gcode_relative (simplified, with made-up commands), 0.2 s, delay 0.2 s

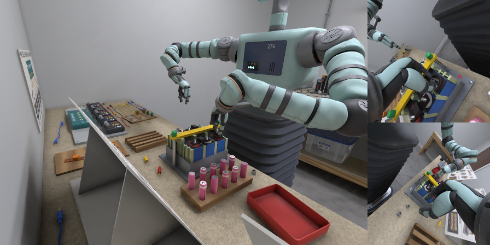R 350 -186 187, 0 0 -100, 0 100 0, 14, tips 12 21 104, 13 58 105, 5 37 63. L 366 53 125, 0 0 -100, 28 96 0, 7, tips 13 -27 105, 13 -56 105, 6 -37 62. Base. Camera 822 482 378, -54 -77 -34, -82 57 2

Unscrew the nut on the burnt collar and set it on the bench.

T1 G91 G1 X-0.4 Y0.2 Z0.2 A0.0 B0.0 C0.0 S14.3
T2 G91 G1 X0.6 Y0.2 Z-0.3 A0.0 B0.0 C8.9 S0.0
T2 M100 (thumb) 1.0 -8.0 -3.2
T2 M100 (index) 1.2 7.6 -3.3
